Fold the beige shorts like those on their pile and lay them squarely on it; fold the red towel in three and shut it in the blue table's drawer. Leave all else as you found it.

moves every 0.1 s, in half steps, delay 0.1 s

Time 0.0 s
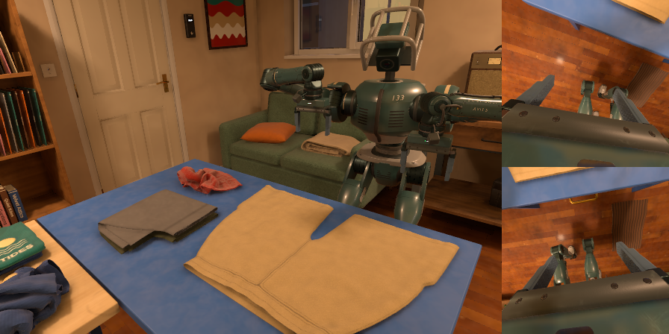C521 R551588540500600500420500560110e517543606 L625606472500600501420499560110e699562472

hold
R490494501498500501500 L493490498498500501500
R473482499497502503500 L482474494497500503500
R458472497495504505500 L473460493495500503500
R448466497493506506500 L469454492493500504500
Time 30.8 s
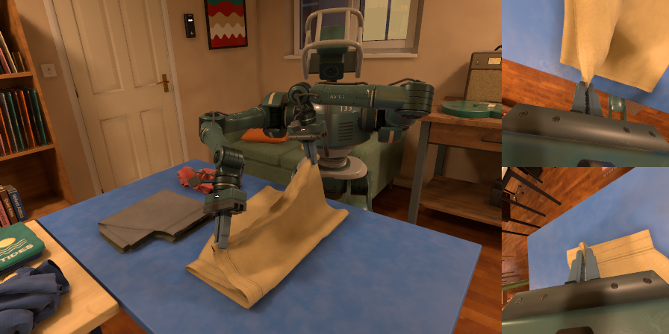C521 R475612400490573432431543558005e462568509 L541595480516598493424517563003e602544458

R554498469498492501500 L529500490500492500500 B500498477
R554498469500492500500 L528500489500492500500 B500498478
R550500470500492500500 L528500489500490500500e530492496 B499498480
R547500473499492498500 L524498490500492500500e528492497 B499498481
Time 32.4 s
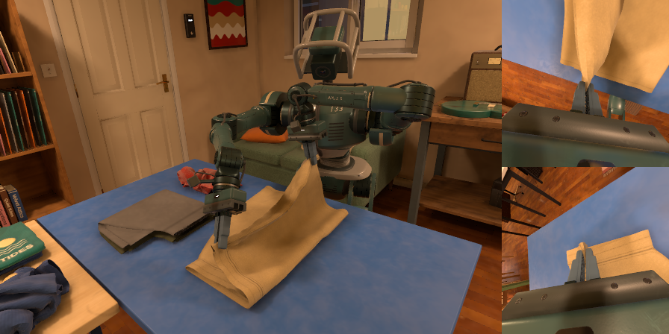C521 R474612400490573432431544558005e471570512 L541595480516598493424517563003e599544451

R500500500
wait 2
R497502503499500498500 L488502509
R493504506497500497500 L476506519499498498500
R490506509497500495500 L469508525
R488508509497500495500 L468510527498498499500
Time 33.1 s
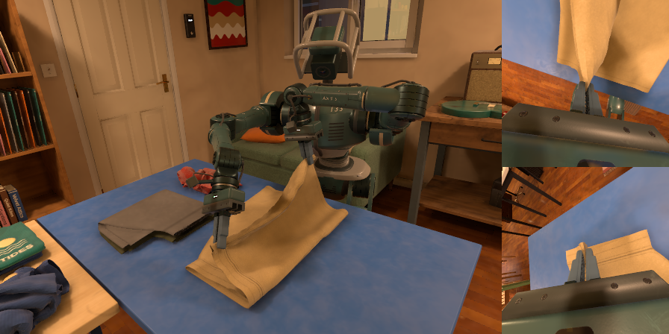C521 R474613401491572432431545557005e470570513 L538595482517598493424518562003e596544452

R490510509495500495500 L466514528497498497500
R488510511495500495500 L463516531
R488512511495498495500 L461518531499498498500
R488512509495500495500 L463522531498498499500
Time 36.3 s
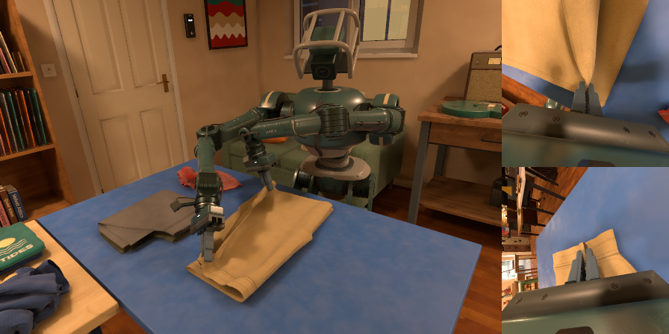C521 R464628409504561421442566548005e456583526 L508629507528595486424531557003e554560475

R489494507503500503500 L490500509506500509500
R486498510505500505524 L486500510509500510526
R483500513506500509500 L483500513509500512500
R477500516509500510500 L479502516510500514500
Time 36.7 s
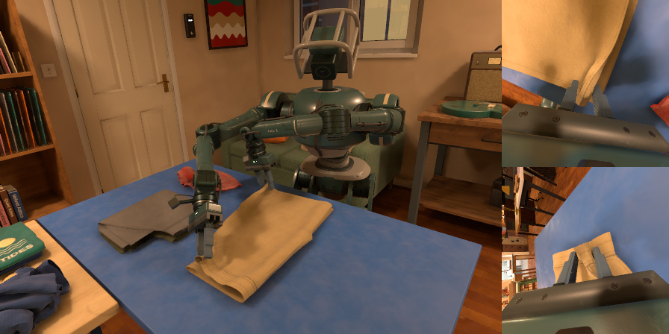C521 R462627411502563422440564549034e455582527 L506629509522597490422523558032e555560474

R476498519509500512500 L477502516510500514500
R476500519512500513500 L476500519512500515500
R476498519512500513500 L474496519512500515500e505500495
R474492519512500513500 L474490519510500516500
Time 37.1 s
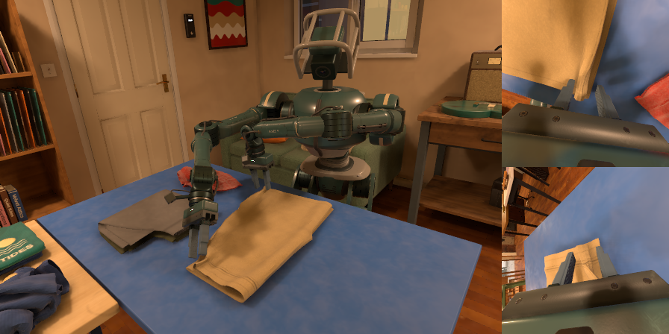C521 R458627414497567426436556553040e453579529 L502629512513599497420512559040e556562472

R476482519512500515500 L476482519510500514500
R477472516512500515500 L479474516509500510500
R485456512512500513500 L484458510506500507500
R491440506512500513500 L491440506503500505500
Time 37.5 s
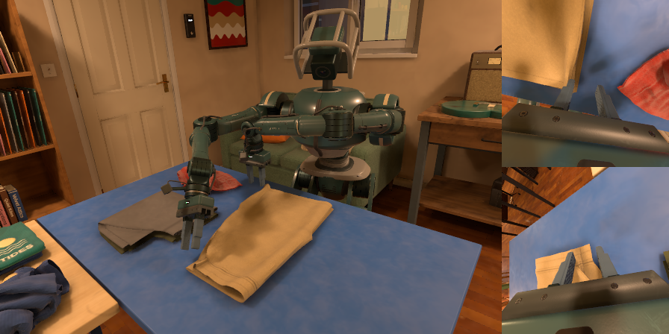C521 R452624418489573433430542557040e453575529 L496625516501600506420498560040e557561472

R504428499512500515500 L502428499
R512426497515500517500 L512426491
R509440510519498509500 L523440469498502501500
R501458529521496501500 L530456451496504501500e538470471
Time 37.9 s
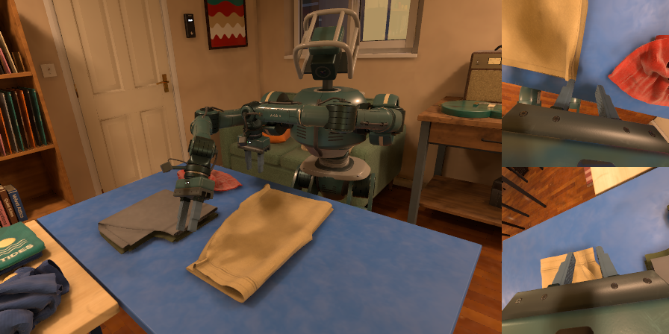C521 R451611419482577439426530560040e456565526 L495613516499600507420495559040e559555471

R496468538520496497500 L532466442496506501500
R496470540520496497500 L532466442496506501500
R496468540522496498500 L535466443494506500500
R496468540522496498500 L535464443494506500500
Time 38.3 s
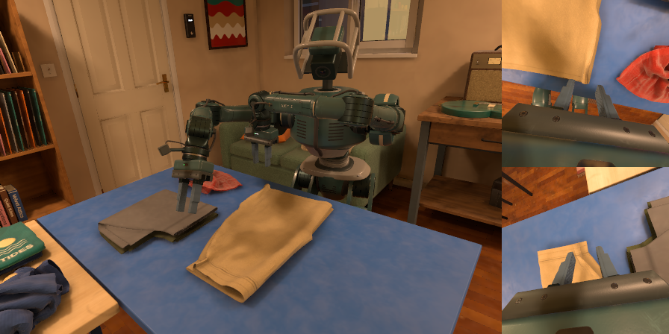C521 R451601426482586452424519562040e456559527 L502602504498600505422495563040e568550464

R498466540522496496500 L532464442494506502500
R496468540522496496500 L532466442496506501500
R496468540522494498500 L532466442496506499500
R496468540522494498500 L532464442494506500500
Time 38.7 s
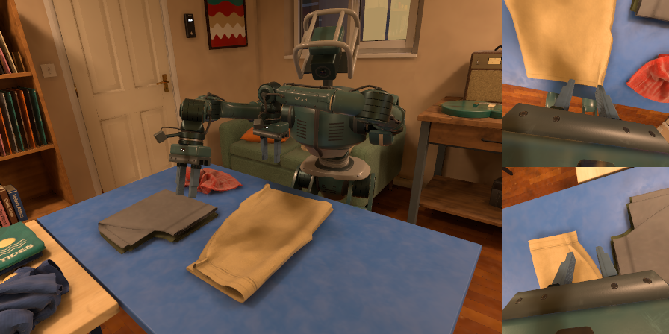C521 R450594435485593467422510562040e457554527 L510594492497600501425497566040e578547458

R499468542522496498500 L532464442494506502500e546480486
R498468538520496499500 L531468446496506501500
R498480523512498499500 L520480466
hold
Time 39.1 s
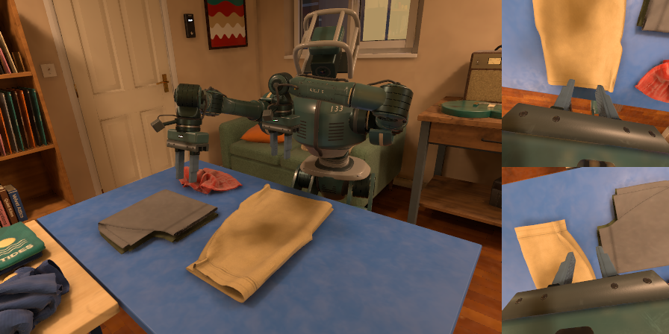C521 R450586443487597481420501559040e460550527 L517587479496600497428499570040e588544455

L500500500498500499500
hold
R501500504500502500503
R501502520501508498500
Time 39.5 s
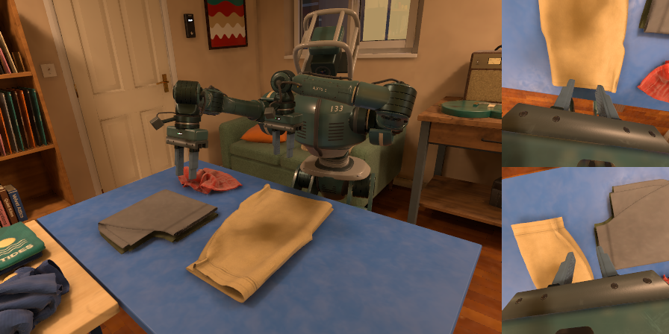C521 R450586444488598483420500559040e460549527 L518586478497600496429500570040e589544454

R501500537501516496500
R502500549500520494500
R505502557500522492504
R506502563502524491500
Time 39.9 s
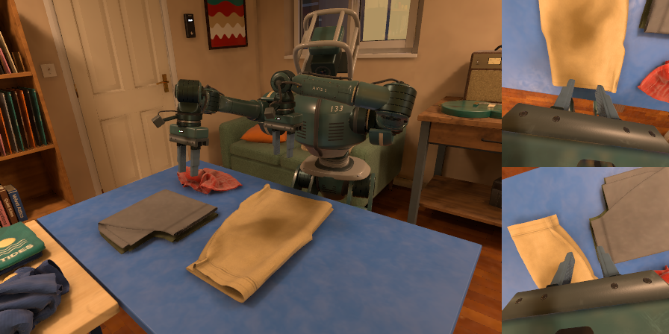C521 R450586450488598484425501566043e455549533 L518586478497600496429500570040e589544454

R505500567502528491500
R506500569502530491500e471496561
R507500573501530489504
R506500577503530489500
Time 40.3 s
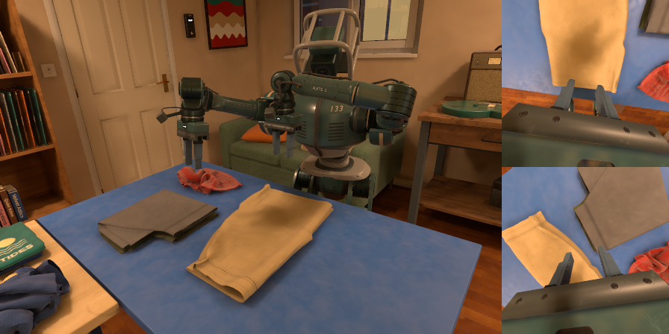C521 R451586464491599487439505579047e448549545 L518586478497600496429500570040e589544454

R507500581503532489500
R507502583503534489500
R508502585503534489504
R508500585501534489500
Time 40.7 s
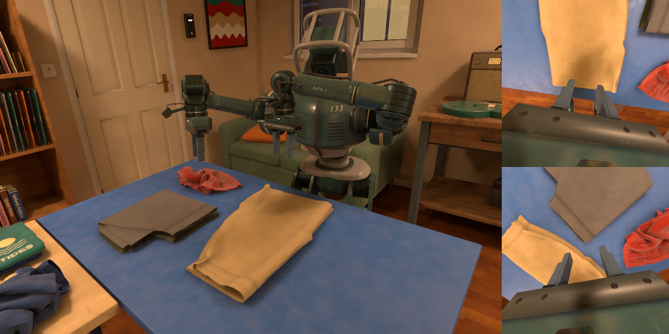C521 R453586483497599490463508593051e442551560 L518586478497600496429500570040e589544454

R508500585501536489500
R508500585503536489500
R506500587503534487505
R506502587503534489500
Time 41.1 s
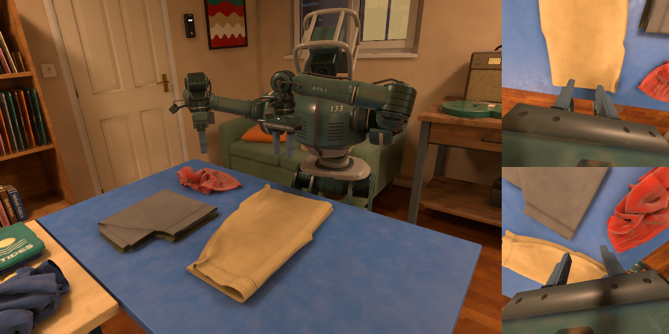C521 R455586502502600491490509599055e439555576 L518586478497600496429500570040e589544454

R508502585503534489500
R507500581503534489500
R506500579501532489504
R506500577501532489500
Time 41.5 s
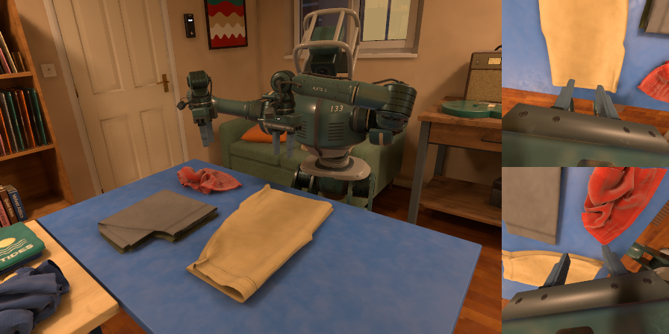C521 R456586518507599491513508599060e440562593 L518586478497600496429500570040e589544454

R508500577504530491500
R506500571502528491500
R505502565502526491504
R504502553502522493500
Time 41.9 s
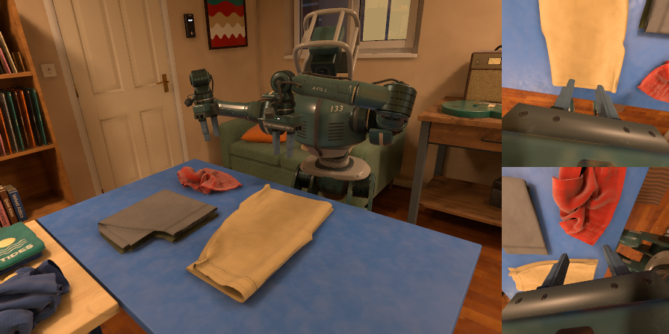C521 R457586537512599489539505592064e444569607 L518586478497600496429500570040e589544454

R504500538503516495500
R504500530501512496500
R502500531500512494500
R504500538500514494500e525506539 Le502500499
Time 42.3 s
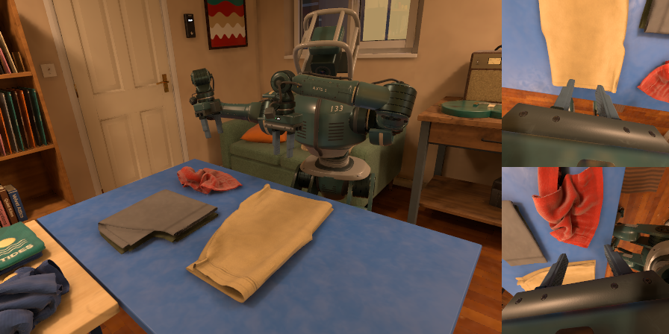C521 R458586547515598488552502585068e447574615 L518586478497600496429500570040e589544454

R503500536501514496503e525498539
R502500522502510499500e514496523 L500500500
hold
hold
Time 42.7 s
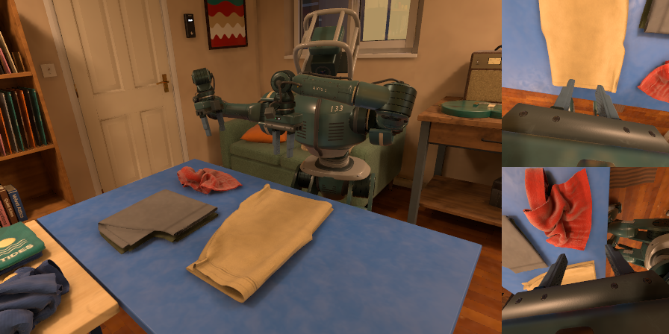C521 R459586553516598487560500580071e452575622 L518586478497600496429500570040e589544455

hold
hold
hold
R508502481 L502506491500508500503
R513502462502500501500 L504512482500516500505
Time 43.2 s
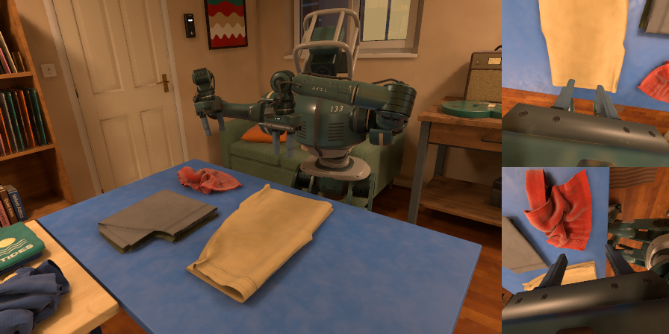C521 R459586553516598488560500580071e452575622 L518586478497600496429500571040e589544455

R516502450 L504518476502522499500
R519502445502502501500 L504520474501526498500
R520504443503502503500 L503520472499528498500
R521508439503502503500 L505520470500528500505
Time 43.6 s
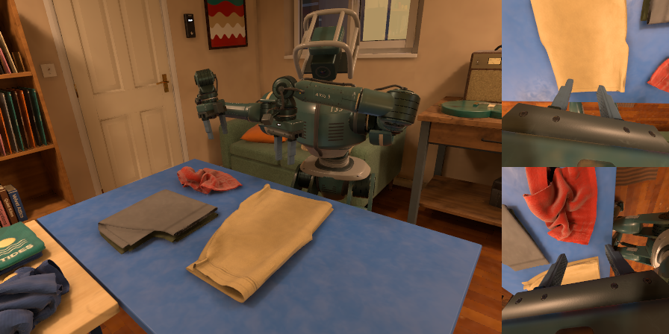C521 R463587542515598490560499580071e446572613 L519590473497600497443500582045e590548452

R520510435503502503500 L504522468500530500500
R522510432502502506500 L506524467499532498500
R521514430502502506500 L505526465499534498500
R521516430503502503500e485484425 L505526465499534498505
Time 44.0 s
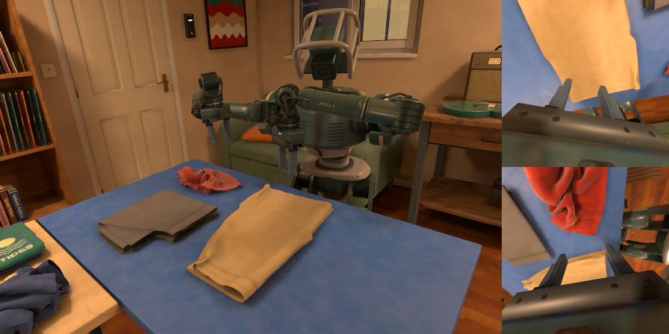C521 R467589530512599491561500579071e440568598 L520594467497600498460501592050e593552450

R521518430503502503500e490480424 L505526464499536498500
R521520428503502505500e492488422 L507526463499536498500
R521522428503502505500e496494420 L507528463499536498500
R521524428503502505500e501492423 L506528461499538498505
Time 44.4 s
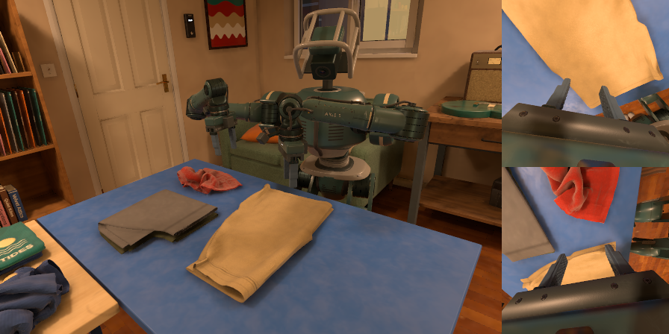C521 R472593512508600495562499578071e437565581 L521601458498600499490501599055e595557448

R519524431502502506500e505492426 L506528461500538500500
R518524433502502506500e508496430 L505526464502538499500
R516526436503502503500e511504431 L505526464499536498500
R514530436503502503500 L505526464499534498505
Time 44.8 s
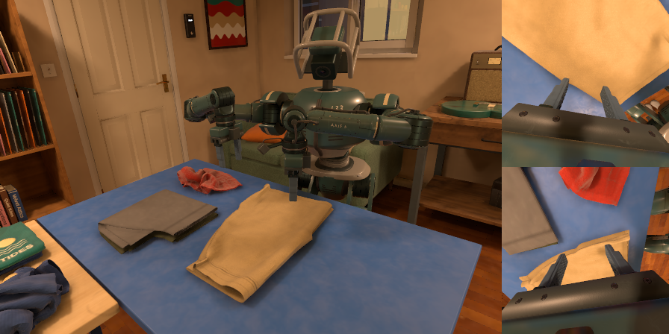C521 R476599497504600497564500577071e438564564 L523607450498600500518500598060e598561447

R515534440 L505524465499534498500
R514538443501502502500 L506524467499534498500
R511540447501502502500 L506524467499532498500
R510542452501502504500 L505522470500530500505
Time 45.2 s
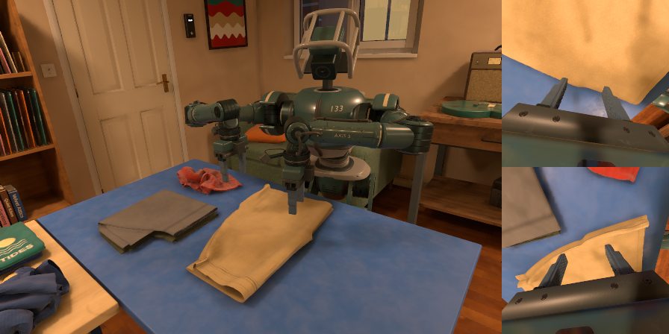C521 R479606484502600499565499576071e442566550 L524612442499600500542500591065e599565446

R509540454 L503520472500528500500
R508538459501500502500 L504518474499526498500
R507534465501500502500 L504516476499522498500e500500500
R506530469 L503514481500518500500
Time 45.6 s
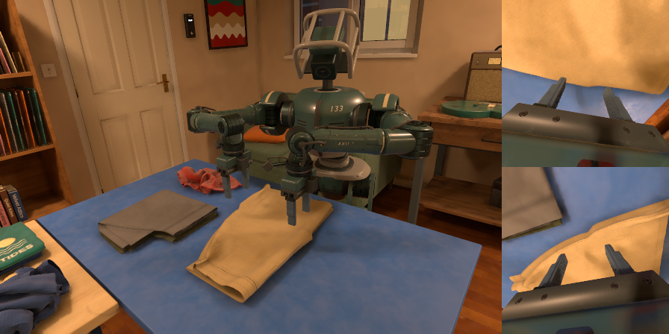C521 R481615475501600500565500576071e445569541 L525617436500600500560500580070e599568445

R504518482 L501508489500512500500
L501504496500504500503
L500500500
hold
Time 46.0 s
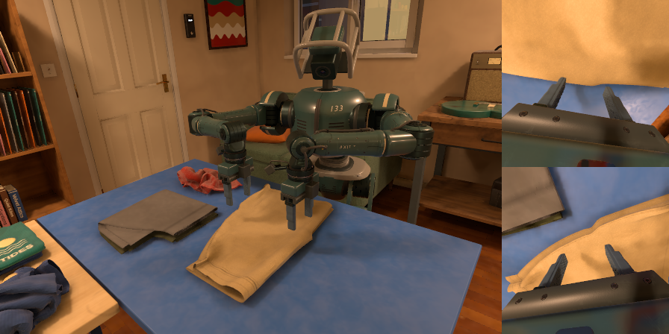C521 R482618472500600500565500576071e447570538 L525618434500600500566500575073e599568445

R500500500
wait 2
R500526500 L495524505
R501550502 L492544508
R501552502 L493548506
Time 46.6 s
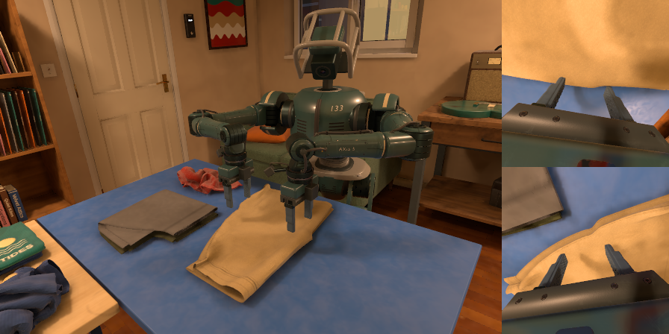C521 R482620472500600499565500576071e447571538 L525620434500600500565500576073e599569445

R500538500 L499536502
R500530500 L500530500
R500526500 L500526500
R500520500 L500522500
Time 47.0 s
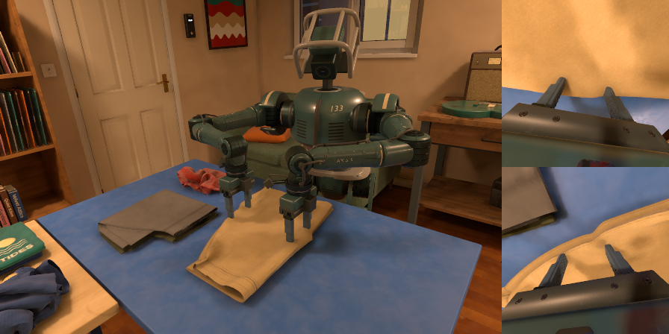C521 R482630472500600500565500576071e447575538 L524630435500600500565500576073e598573445

R500516500 L500516500500500500497
R500512500 L500512500
R500512500 L500512500
R500510500 L500510500
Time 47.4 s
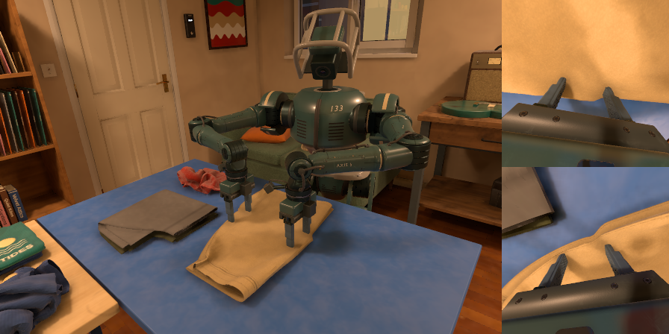C521 R482633472500600499565500576071e447577538 L524633435500600500565500576070e598575445

R500512500 L500508500
L500508500
hold
L500508500500500500503
hold
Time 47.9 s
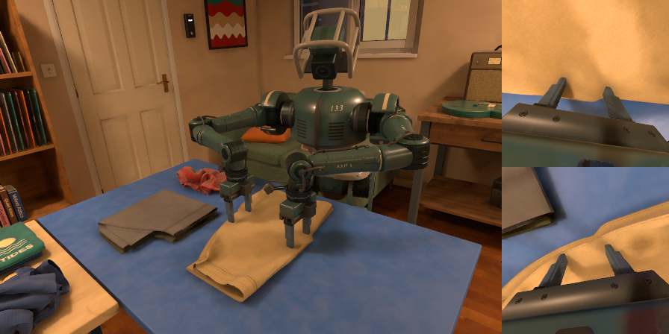C521 R482633472501600499565500576071e447577538 L524633435500600500565500576070e598576445

hold
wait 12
R500512500501500502495 L500508500500500500493
hold
hold
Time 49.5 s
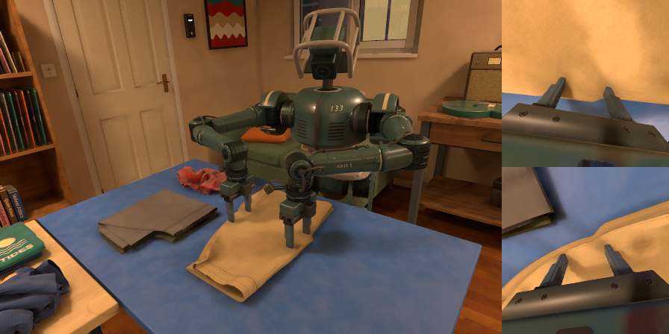C521 R482633472500600500565500576066e447577538 L524633435500600500565500576067e598576445

hold
R499512498500502500493 L499508498500500500494
hold
hold
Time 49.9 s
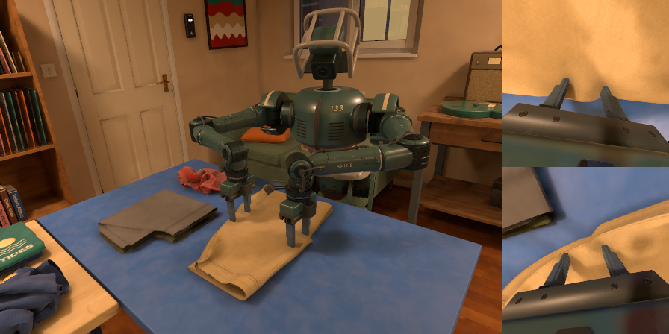C521 R482633472500600500566500575060e447577538 L524633435500600500565500576060e598576445

hold
R498512501500500500494 L500508500500500500494
hold
hold
hold
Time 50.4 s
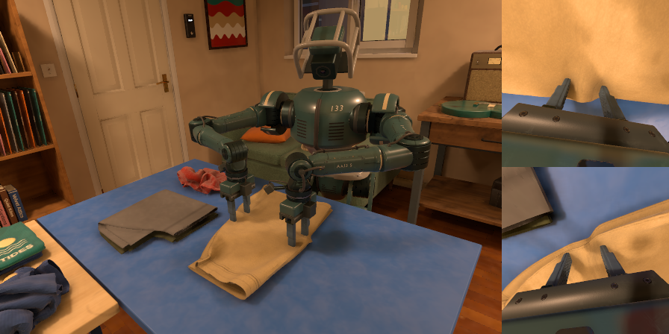C521 R482633472501600499566500575055e447577538 L524633435500600500565500576054e598576445

R498512501502500501493 L499508498499500498493
hold
hold
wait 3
R498512501500500500493 L501508498500500500493
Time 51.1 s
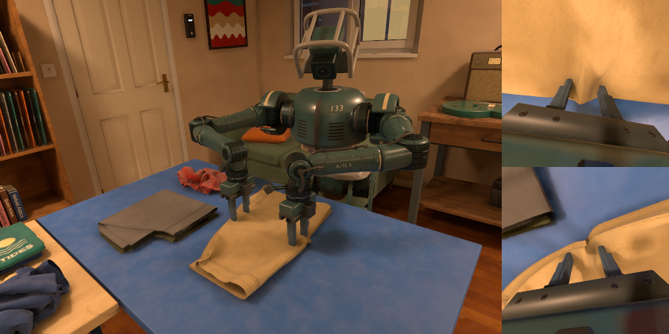C521 R482633472500600500566500575048e447577538 L524633435500600500565500576048e598576445

hold
hold
L500508500
R499512502502500501492 L500508500502500499492
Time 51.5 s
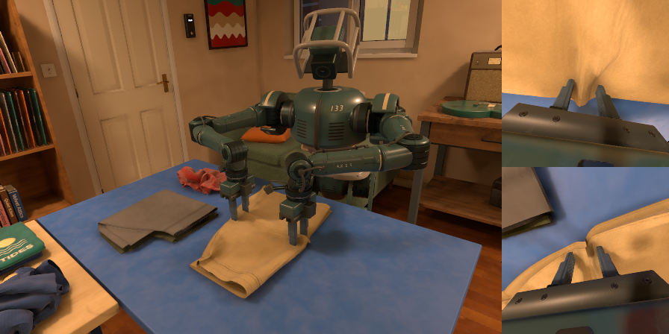C521 R482633472500600499566500575042e447577538 L524633435500600500566500576041e598576445

hold
R498512501500500500500
hold
R498512501502500499492 L499508498500500500493
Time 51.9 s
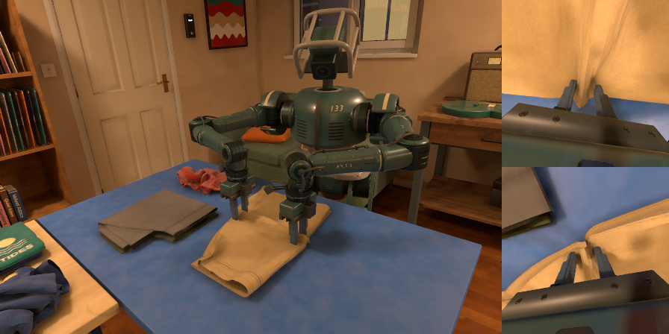C521 R482633472500600499566500575035e447577538 L524633435500600500566500575034e598576445

hold
hold
L502508499
R501512502501500502492 L502508499500500500492
hold
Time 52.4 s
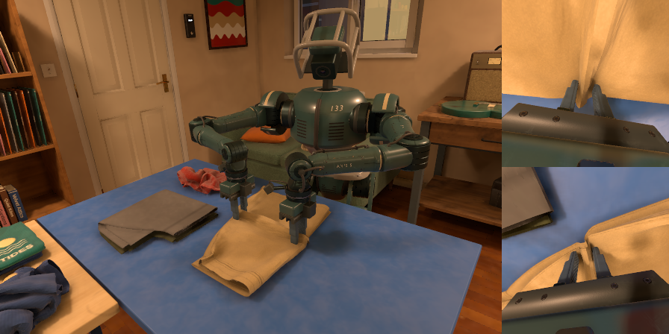C521 R482633472501600500566500575028e447577538 L524633435500600500566500575027e598576445

hold
R498512501
R498512501502500499490 L499508498501500498490
R498512501502500499490 L499508498501500498490
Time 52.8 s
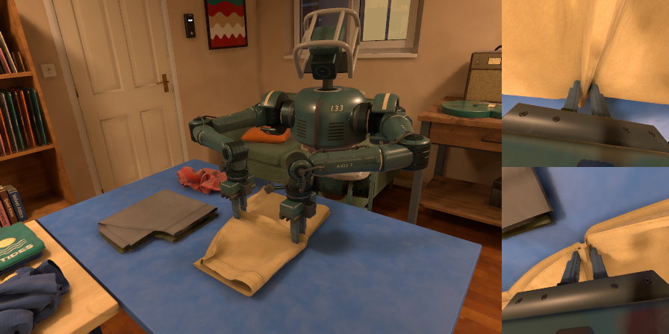C521 R482633472500600499566501575021e447577538 L524633435499600500566501575020e598576445

R498512501502500499493 L502508499500500500494
R498512501500500500493 L502508499500500500494
L502510499501500498495
hold
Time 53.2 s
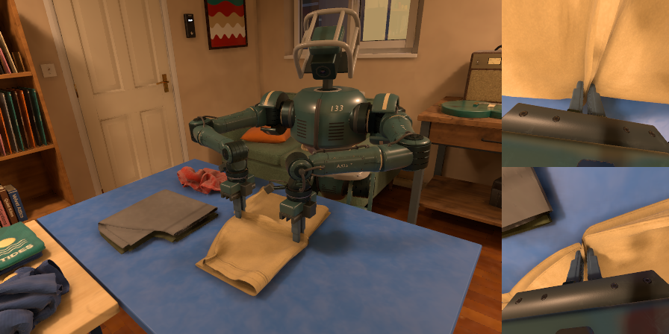C521 R482633472500600499565500576008e447577538 L524633435499600500566501575009e598576445

hold
L502510499500500500500
hold
hold
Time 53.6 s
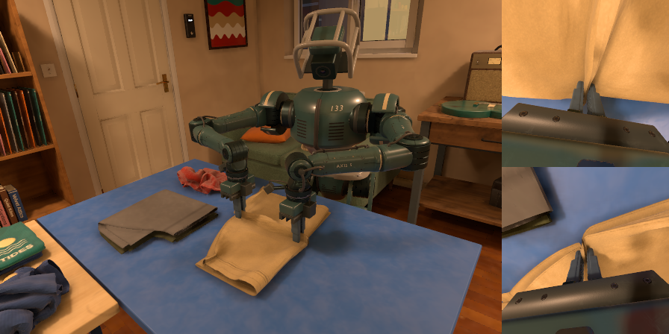C521 R482633472500600499565500576008e447577538 L524633435499600500566501575008e598576445

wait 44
R498500501 L502498499
R498488501501500502500 L502484499
R498474501 L502474499498498501500e503480497
R498466501499500502500 L500466500e506474500
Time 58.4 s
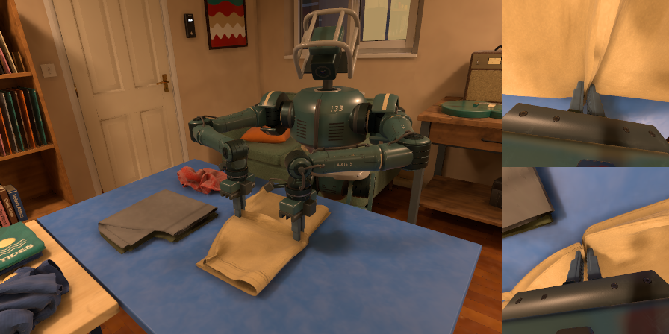C521 R482632472500600500565501576008e447577538 L524631435500600500566500575008e598575445

R498462501 L500462500499500502500
R500460500498500501500 L500460500498500501500
R500456500499500502500e500474500 L502456499496500501500
R499456502499500502500e501468502 L502456499
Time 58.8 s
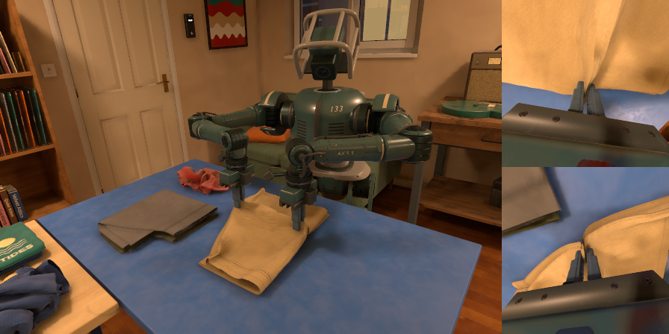C521 R482623472499600498565502576008e447573538 L524623435499600498565502576008e599570445

R500454500e501474502 L500454500499500502500
R500454500499500502500 L500454500499500502500
R500448500497500503500 L500446500495500503500
R501450502495500503500 L502450499495500505500
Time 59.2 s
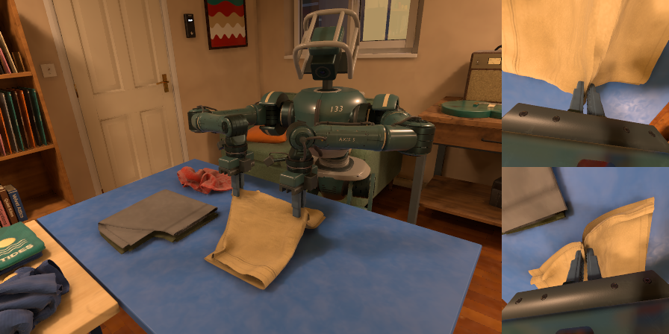C521 R482613472497600497565504576008e447568538 L524612435497600497565504576008e599565446

R498448501493500506500 L502448499493498506500
R500446500494498508500 L502446499493498506500
R500446500494498508500 L501444502491498506500
R500446500491498506500 L501446502491498506500
